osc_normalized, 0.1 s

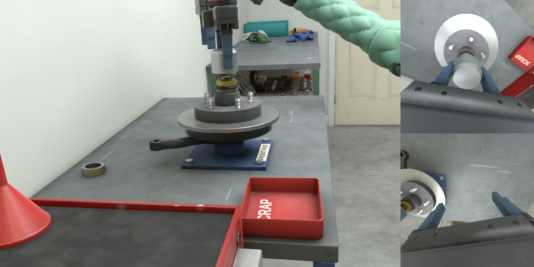R 664 -325 248, 0 0 -100, 0 -100 0, 110. L 658 -97 225, 0 0 -100, 0 100 0, 59. Camera 827 935 373, -9 -95 -29, -99 12 -7

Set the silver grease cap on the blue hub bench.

[0.004, 0.039, -0.008, 0.003, 0.001, 0.000, -0.27, 0.080, 0.050, -0.037, 0.001, 0.000, 0.011, 0.10]
